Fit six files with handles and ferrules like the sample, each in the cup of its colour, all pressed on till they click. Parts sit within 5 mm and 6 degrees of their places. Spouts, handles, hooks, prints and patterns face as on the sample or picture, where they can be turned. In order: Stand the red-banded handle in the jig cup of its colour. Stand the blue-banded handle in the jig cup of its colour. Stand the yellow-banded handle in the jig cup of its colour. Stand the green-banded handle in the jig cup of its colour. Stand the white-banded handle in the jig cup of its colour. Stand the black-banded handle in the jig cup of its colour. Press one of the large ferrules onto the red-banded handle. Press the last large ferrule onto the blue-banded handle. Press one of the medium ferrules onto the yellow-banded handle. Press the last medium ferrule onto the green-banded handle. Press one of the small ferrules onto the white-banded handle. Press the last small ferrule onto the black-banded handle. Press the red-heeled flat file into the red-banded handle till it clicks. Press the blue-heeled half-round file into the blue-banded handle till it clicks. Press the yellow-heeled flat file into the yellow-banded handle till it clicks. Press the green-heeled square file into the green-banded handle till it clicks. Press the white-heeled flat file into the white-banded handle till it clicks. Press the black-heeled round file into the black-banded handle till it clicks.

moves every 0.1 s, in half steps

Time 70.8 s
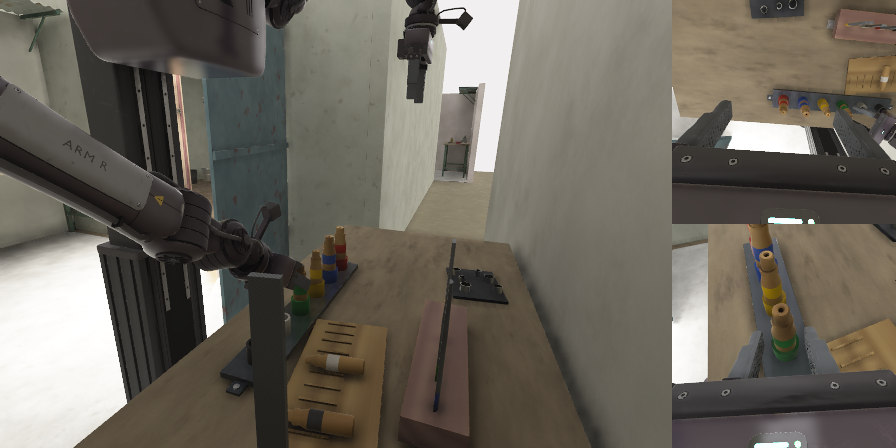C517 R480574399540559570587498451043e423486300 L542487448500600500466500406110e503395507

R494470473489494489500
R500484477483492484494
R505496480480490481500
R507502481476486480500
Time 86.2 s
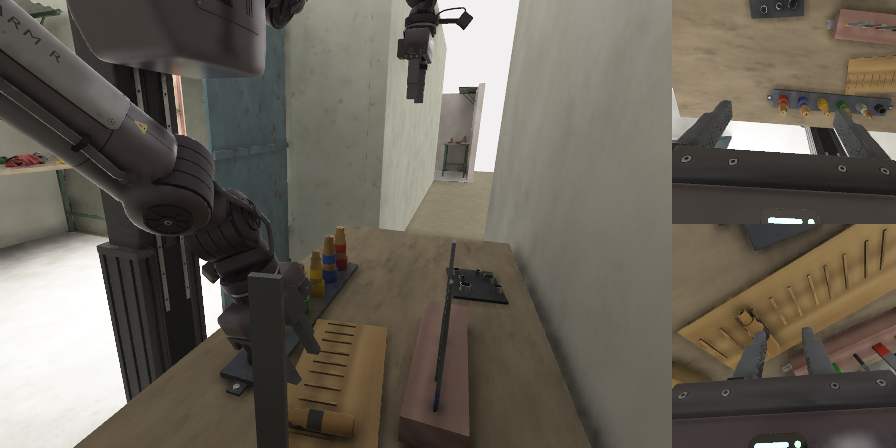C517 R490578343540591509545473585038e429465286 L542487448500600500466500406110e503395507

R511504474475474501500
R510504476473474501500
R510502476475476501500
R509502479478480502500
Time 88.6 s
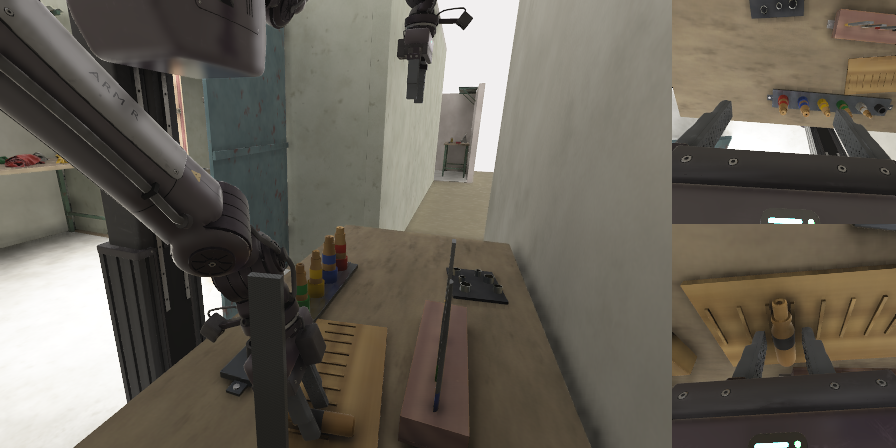C517 R495591334537593493517500598038e439471291 L542487448500600500466500406110e503395508

R498506501
hold
hold
R498498501500500500462
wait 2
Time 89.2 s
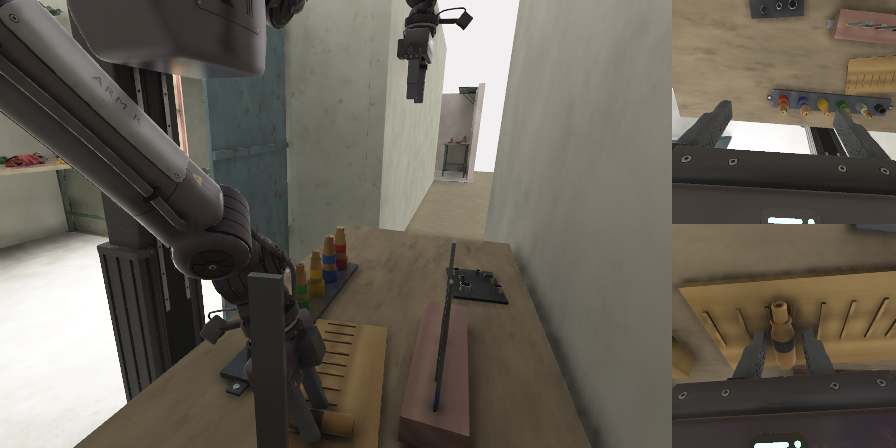C517 R495592334537593493517500598038e440471292 L542487448500600500466500406110e503395508

hold
hold
hold
hold
hold
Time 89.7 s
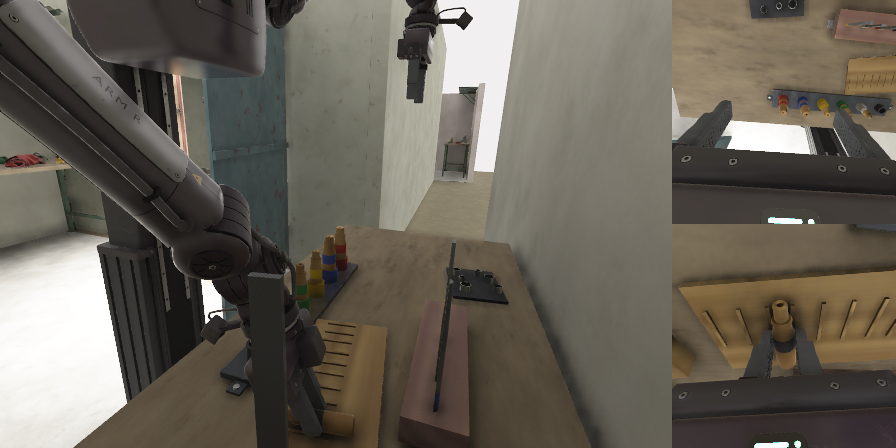C517 R495592334537593493517500598023e440471292 L542487448500600500466500406110e503395508

R498486501
R498472501
R498458501504502499500
R495450504506506498500
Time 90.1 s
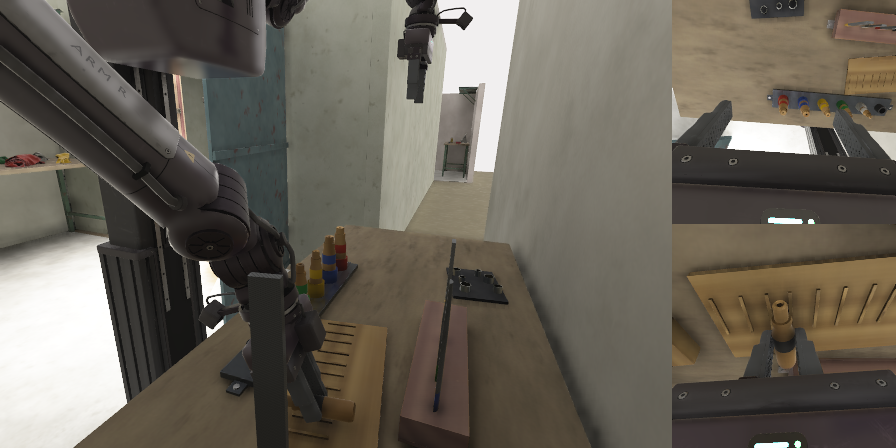C517 R495585334537593495519498598023e438468289 L542487448500600500466500406110e503395508

R493454506512510497500
R493462510517514495500e479478485
R491472513523520493500e478482488
R489478513526524495500
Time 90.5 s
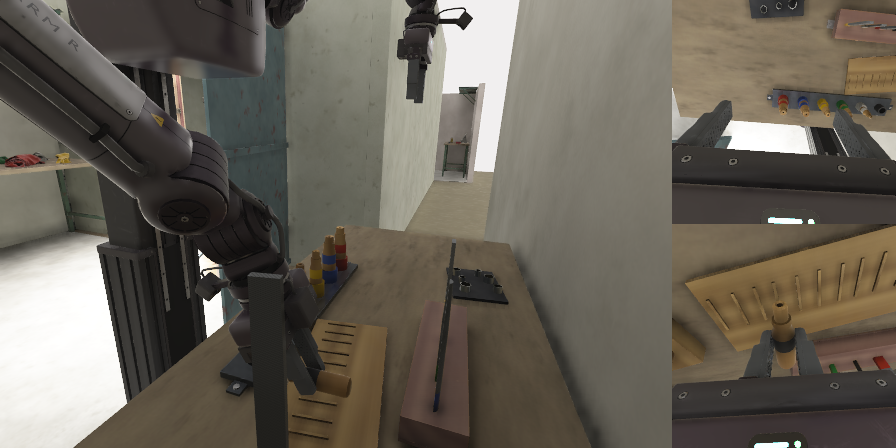C517 R493578337540592503531484594023e432463286 L542487448500600500466500406110e503395508

R487482514528524496500
R488482516528524496500
R488482516529524498500
R490480515529522498500
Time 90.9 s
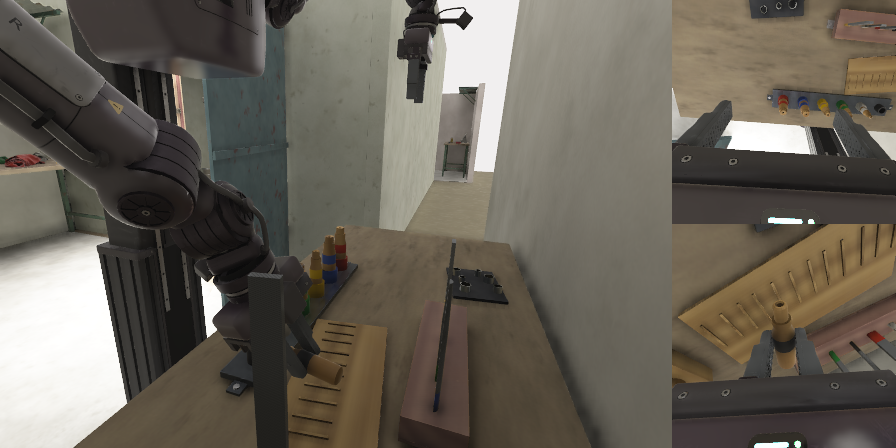C517 R491573340543589515547464581023e426461284 L542487448500600500466500406110e503395508

R487480514529522500500
R486480516530522502500
R488482516530522502500
R488484516530522502500
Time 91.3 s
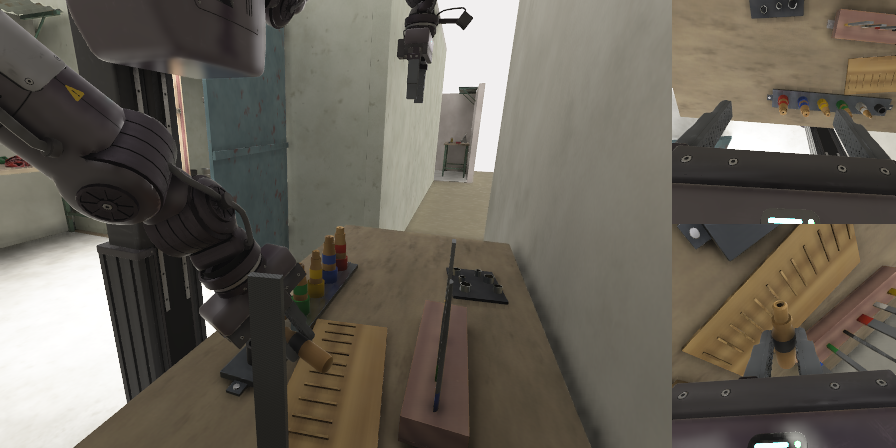C517 R488570343546585527560448562023e420458283 L542487448500600500466500406110e503395507

R486486516530522504500
R484488517530520504500
R485490519528520504500
R485492519529520506500
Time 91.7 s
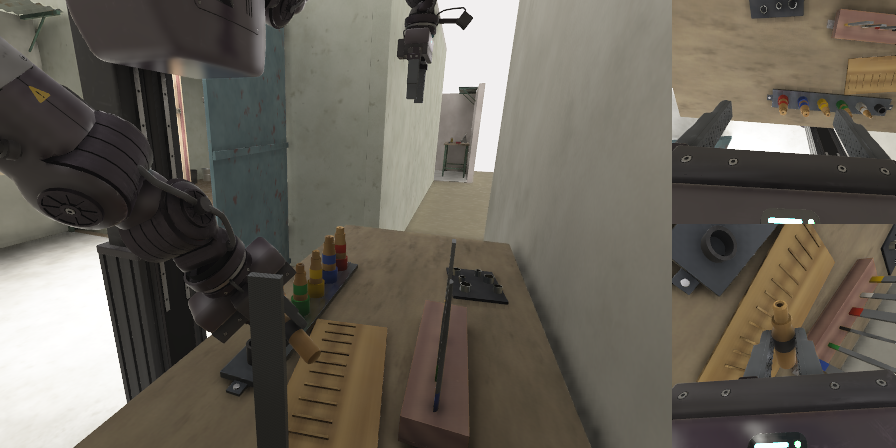C517 R486567347548579538570439538023e416457283 L542487448500600500466500406110e503395507

R483494519531520508500
R483496519531518508500
R481496520529518508500
R483496519530518510500
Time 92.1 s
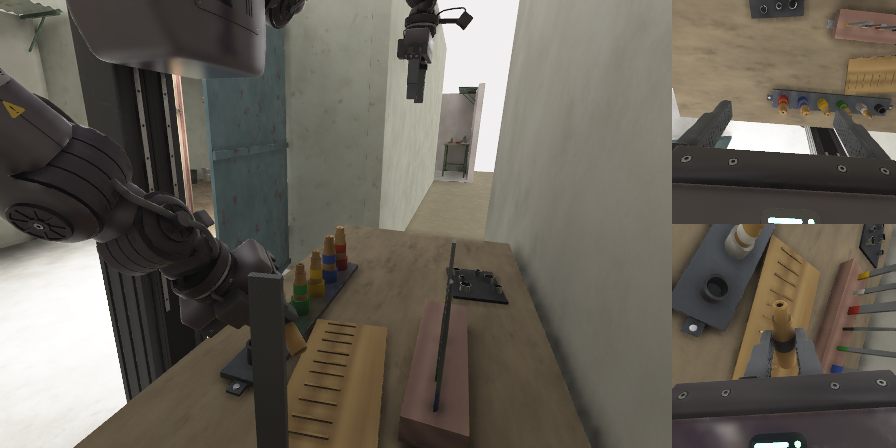C517 R482566351549572549578439513023e414457283 L542487448500600500466500406110e503395507

R481498520530516512500
R483498521530516512500
R483498519530516512500
R483500519530514512500
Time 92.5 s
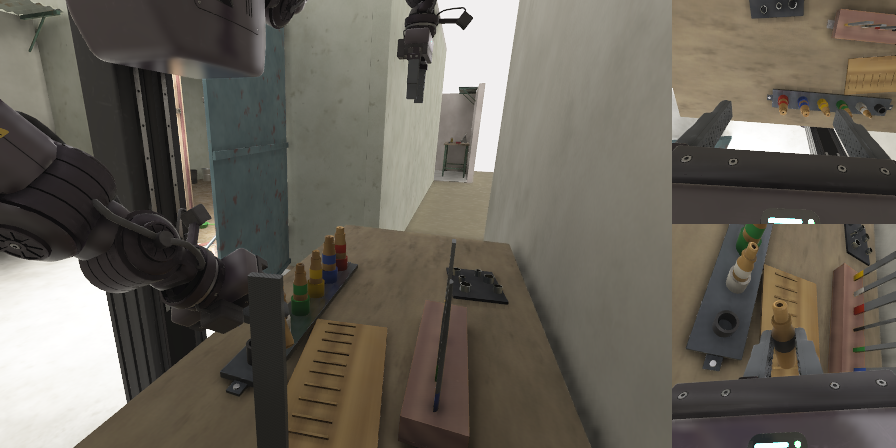C517 R478566355549564559584446489023e413459284 L542487448500600500466500406110e503395507

R481502520531514514500
R481502520530514517500
R482504518530512517500
R484506517532512516500e510518506
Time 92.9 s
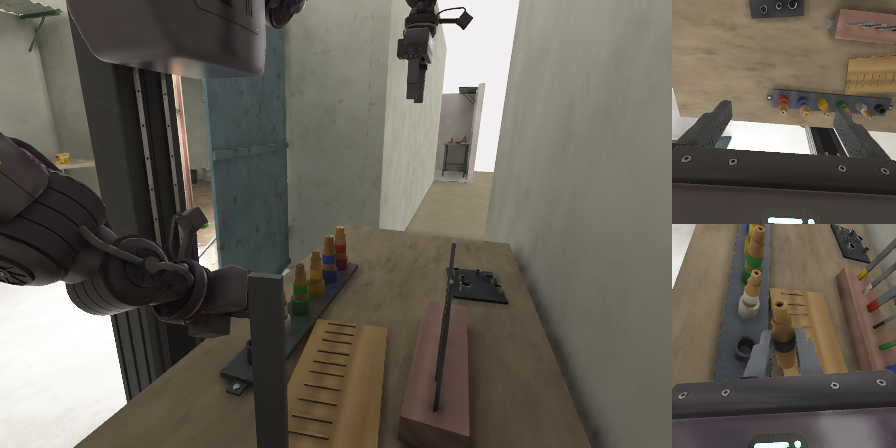C517 R475567359548555568587462469023e413462285 L542487448500600500466500406110e503395507

R484506517530512517500
R484506517530510517500
R485506519530510519500
R484508517528510519500
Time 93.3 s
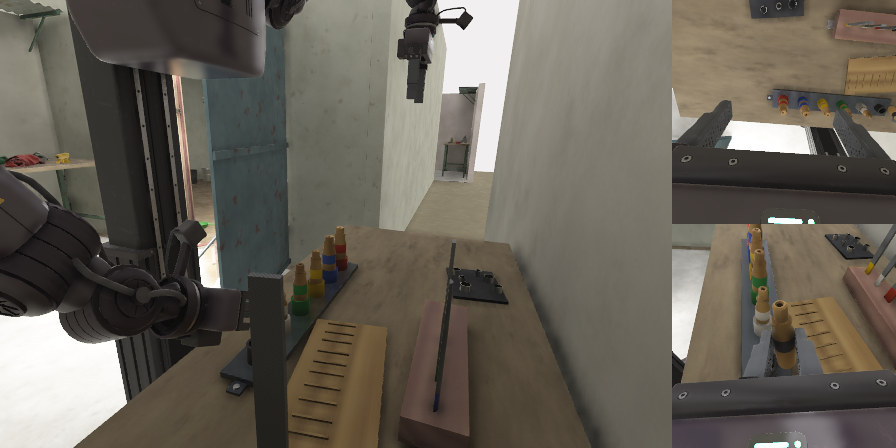C517 R472569363547545576588483455023e414466287 L542487448500600500466500406110e503395507

R483506515525508516500
R487504512523506514500
R490504509515502510500
R493502506508502506500
